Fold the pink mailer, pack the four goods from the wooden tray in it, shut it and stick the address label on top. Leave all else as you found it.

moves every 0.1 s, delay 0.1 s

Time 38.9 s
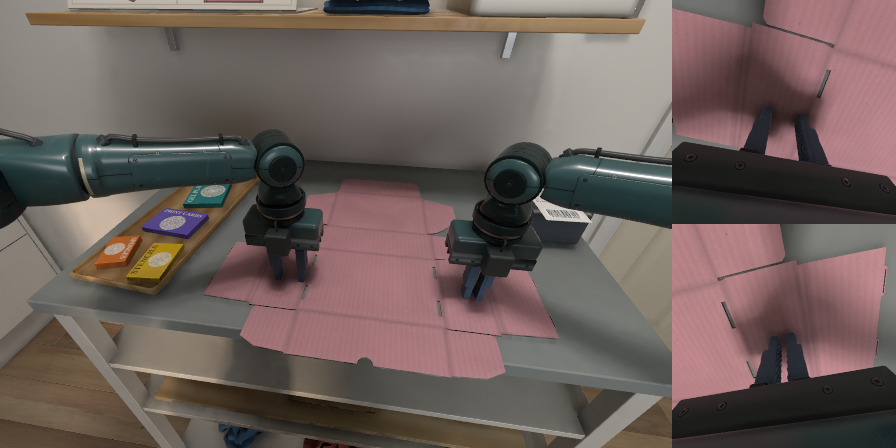C536 R553600335499600502599501486008e608537283 L480601346501600502599500486030e414537312 E508536

L503509493
hold
hold
R505500496 L502497497498502501500
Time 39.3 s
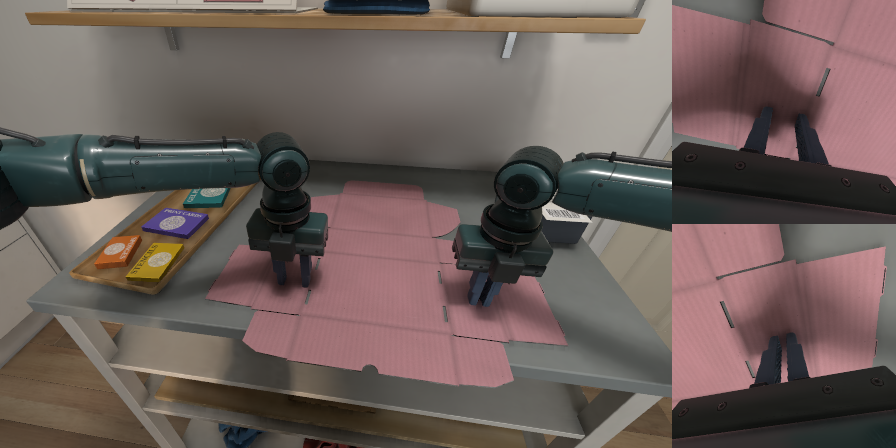C536 R554600333499600502599501486009e610537281 L481601343500600501599500487030e414537312 E508536

R505489497498500499491 L504486498498506501540
R505484504e499489499 L509482504500516500540
R506485510 L512487508500526499540e513493504
R508492514 L515493511499532500540e518496506
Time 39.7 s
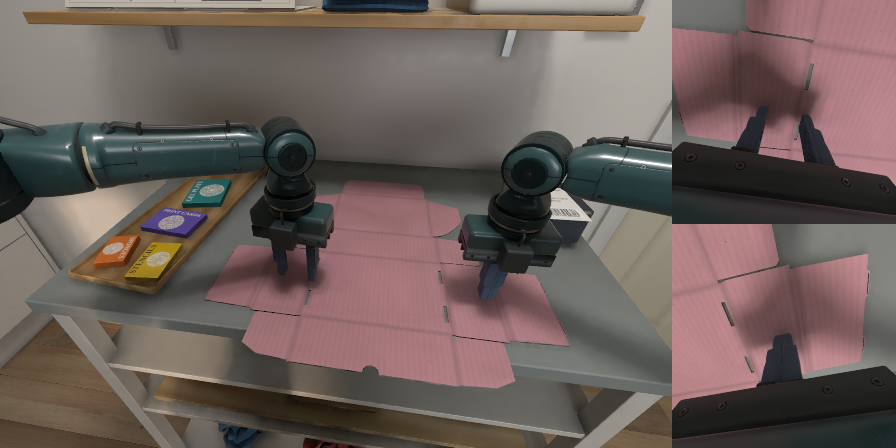C536 R556595333500600501599500486000e610534280 L483596344500600500595500470044e415535312 E508536

R509496515 L517495511500535500500e518500506
R509498515 L518496511500536500500e520501506
R508498516500501500500 L517497511500536500500e519501505
R508497516 L517497511500536500500e520502505
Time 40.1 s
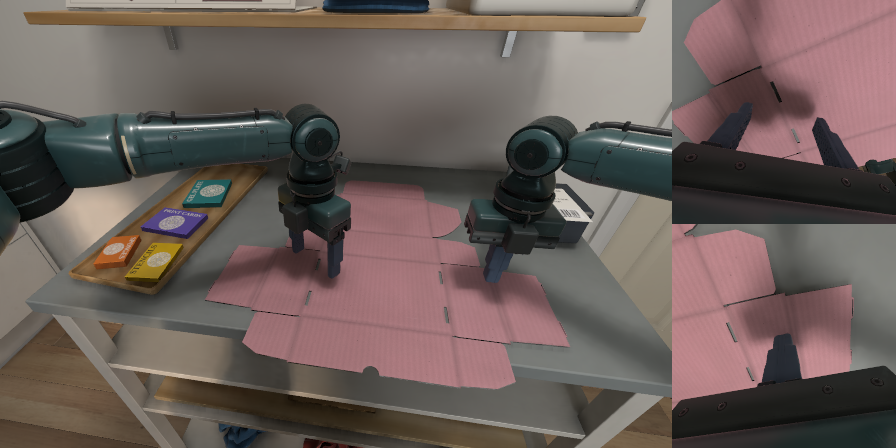C536 R560594340500600500599500486000e608533281 L491594349500600500567500426080e423534315 E508536

R509497515 L517496511500535500500e520501504
R509497515 L517496511500535499500e519500503
R509497516 L517497512500536499500
R508497516 L518499512500534500500
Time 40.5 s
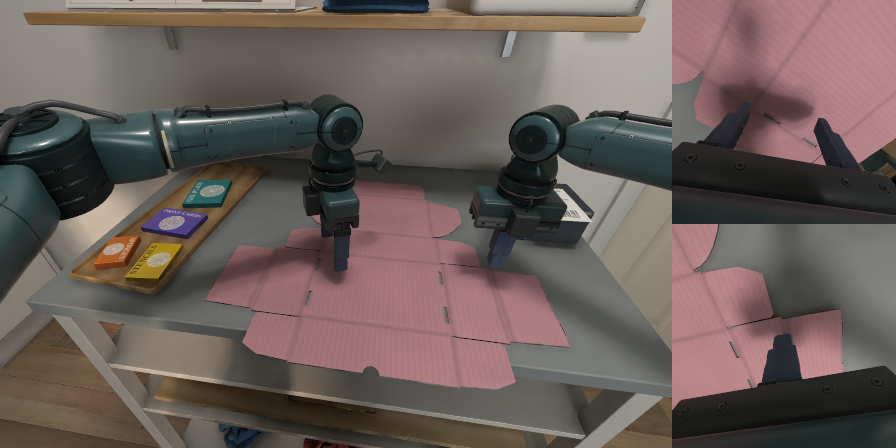C536 R564592347500600500599500485000e606533283 L498592353500600500519500402080e432535316 E508536

R509498516 L518504512500529500500
R509502518 L513515509501518500500
R508507521500501499500 L508523506
R505516518 L504522503
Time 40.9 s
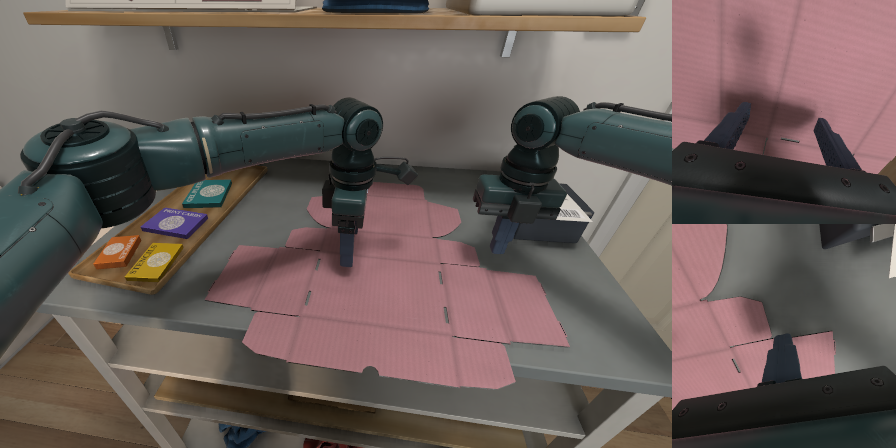C536 R567592354500600500599500485000e602534286 L504596358500600500484500401080e441538317 E508536

R503522512 L501516501
R502520506 L500513500
R500515502 L500511500
R500509500 L500512500
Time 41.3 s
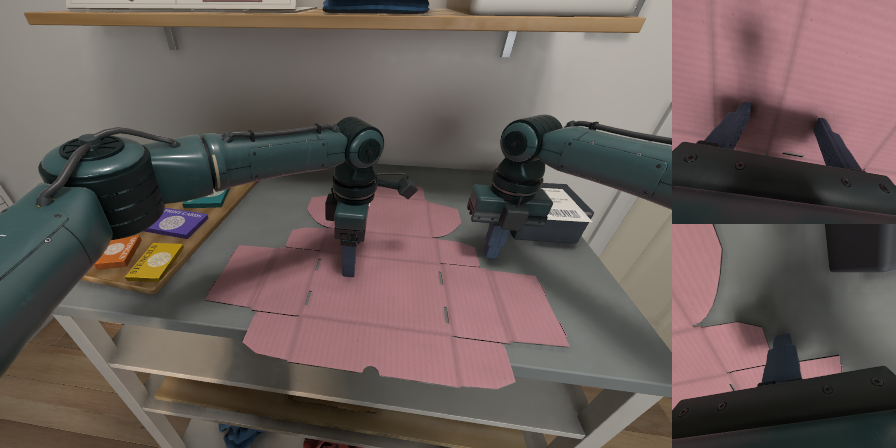C536 R569600359500600500599500484000e598539290 L505601359500600501484501401080e443542318 E508536

R500504501
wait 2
R496503501
R492502502
R488502502
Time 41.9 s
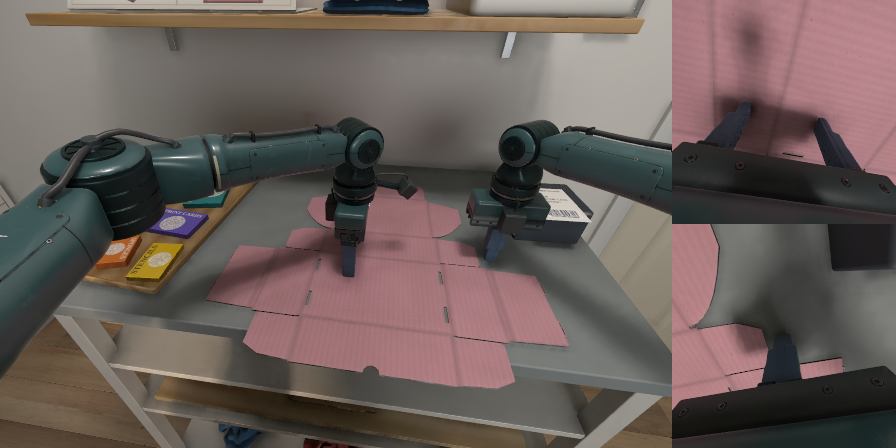C536 R568601359501600500599499484000e598540291 L505601359500600501484501401080e443542318 E508536

R489501502
R492499501
R496497501
R495491501
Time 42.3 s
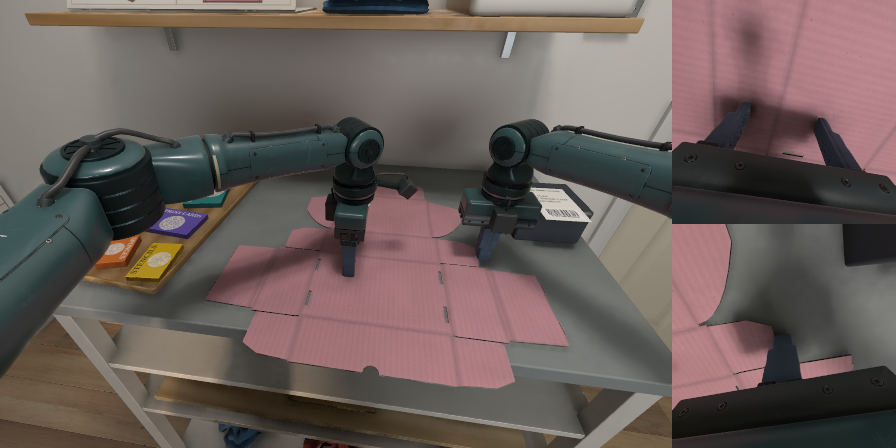C536 R565601359501600500599499484000e596540292 L505601359500600501484501401080e443542318 E508536

R494486502e498491500
R491483502e496489501
R489483502e495490502 Le500502499
R486483503
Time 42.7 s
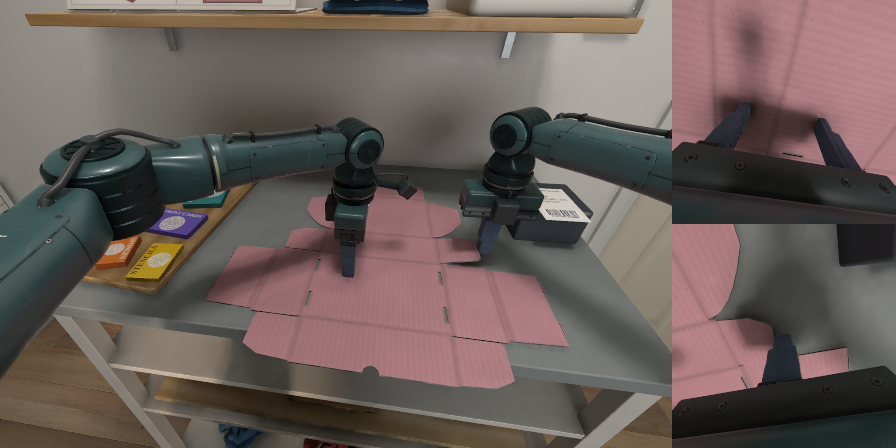C536 R564595360501600500599499484000e595537292 L505601359500600501484501401080e443542318 E508536

R484484504
R481487504
R478491505
R471498506
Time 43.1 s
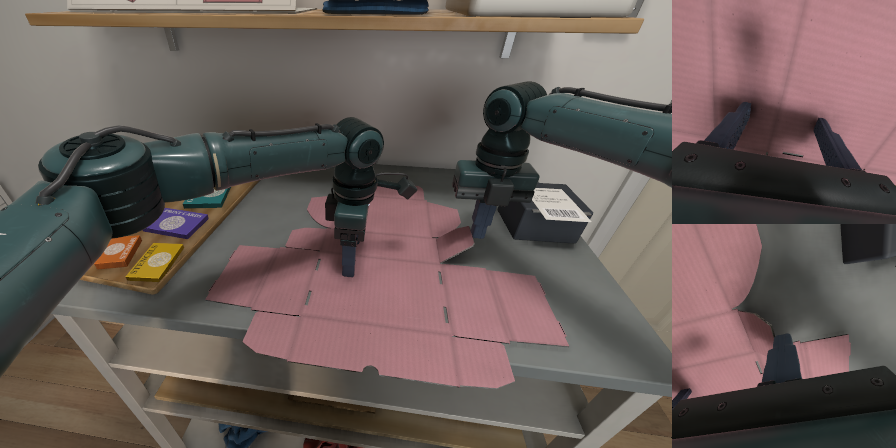C536 R559588360501600500599499484000e592533293 L505601359500600501484501401080e443541318 E508536

R467506507
R468508507
R471510506e479503508
R475514505e482503506
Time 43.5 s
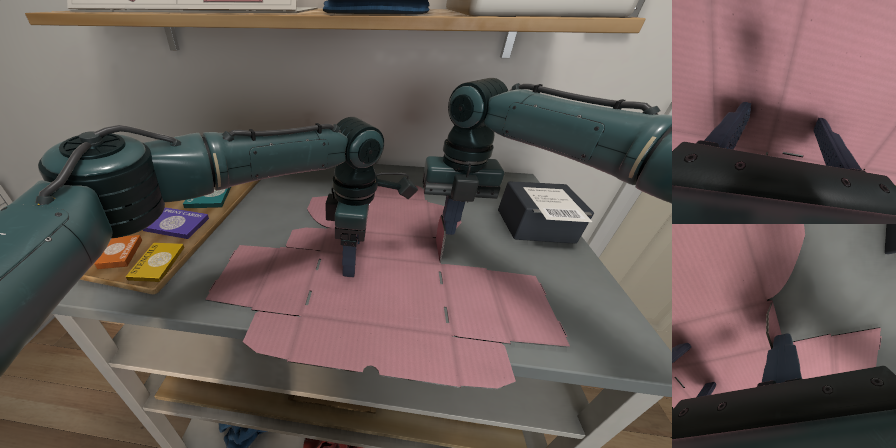C536 R546588362501600500599499484000e583534297 L505601359500600501484501401080e443541318 E508536

R480518504
R486519504
R491518503
R496514502
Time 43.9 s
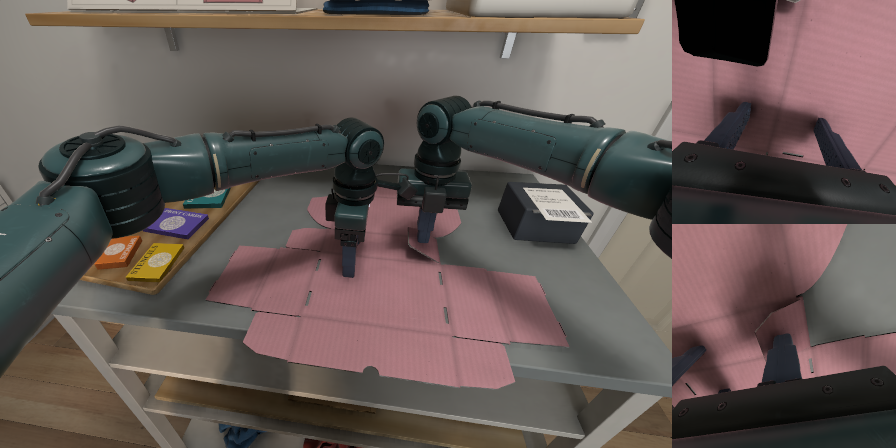C536 R537595364500600500599500484000e576537300 L505601359500600501484501401080e443541318 E508536

R499506500
R505484493
R509464484
R505469469e532477485
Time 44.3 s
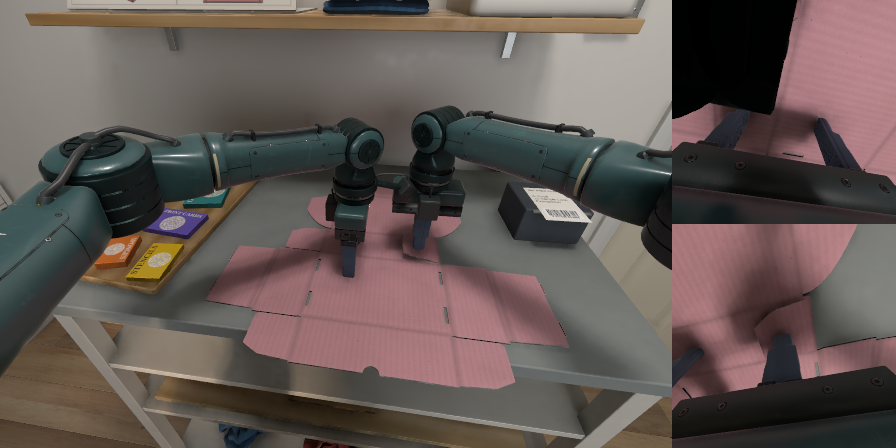C536 R537595362500600500599500485000e577537299 L505601359500600501484500401080e443541318 E508536

R496486457
R490498448
R487503444
R485505445500500501500e521494487
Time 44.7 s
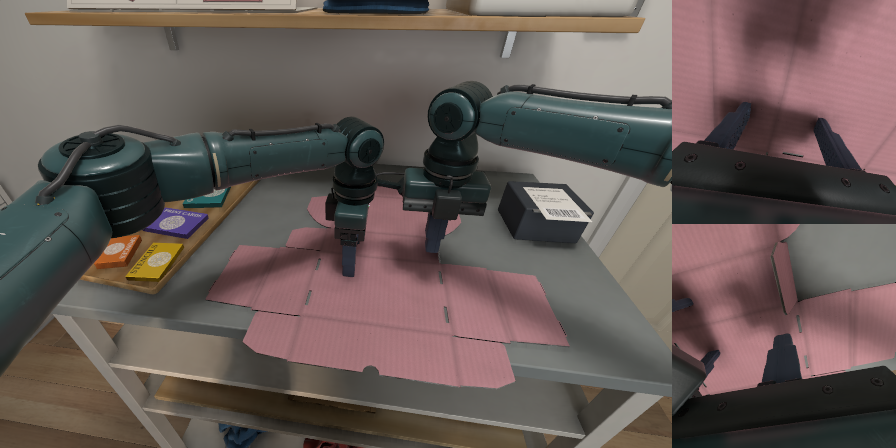C536 R536586344501600501599499485000e591530293 L505601359500600501484501401080e443541318 E508536

R483505445501500501500e514493490
R478506449504500500500e505493495
R472507454507500499500e493493502
R466509460510500498500e480490509
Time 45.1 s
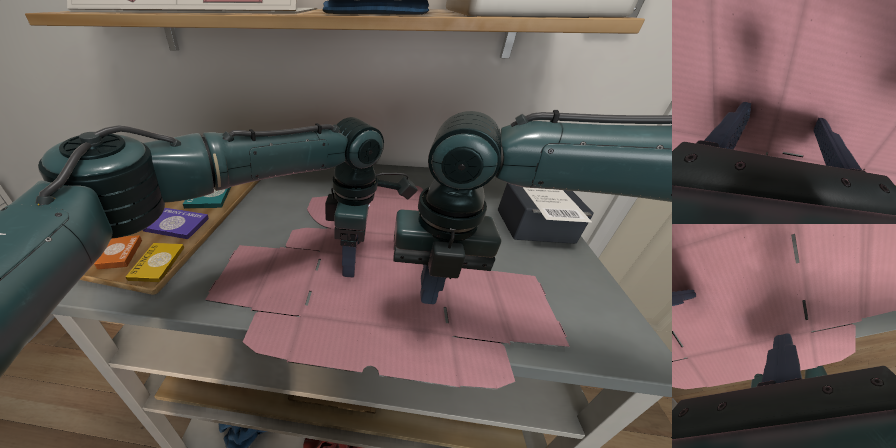C536 R528588320500600505599500485000e597527289 L505601359500600501484500401080e443541318 E508536

R460509465514500498500
R456510469516500498500
R456513474516500498500
R465525483512500498500
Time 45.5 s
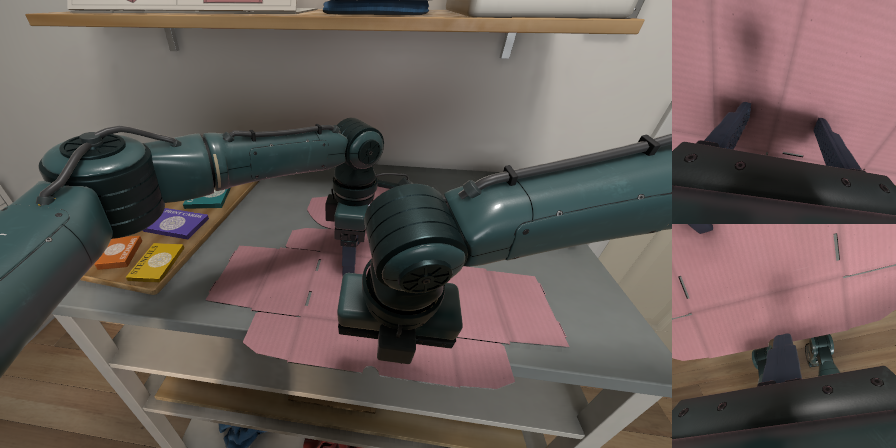C536 R512592304504597525599500485000e583522294 L505601359500600501484500401080e443541318 E508536

R477536494507500499500
R490533509e481515507
R498520519
R501501516500500501500
